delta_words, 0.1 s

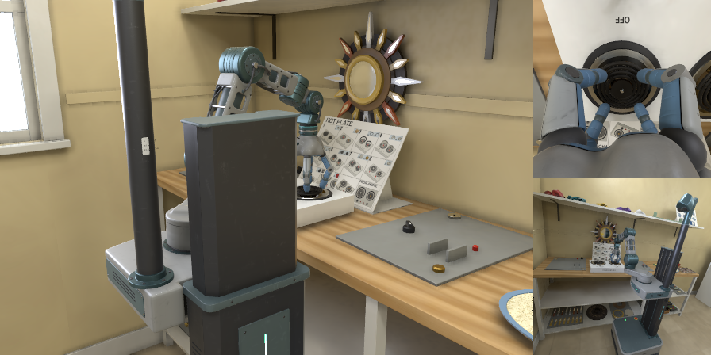R 127 405 1489, 0 100 0, 14 0 99, 72, tips 0 -46 157, 46 0 157, 0 46 157, -46 0 157. Base. Camera 505, 0 25 97, 100 2 0

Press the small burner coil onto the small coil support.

R down 4 open 3t500499500i502500501m500502500r498500501
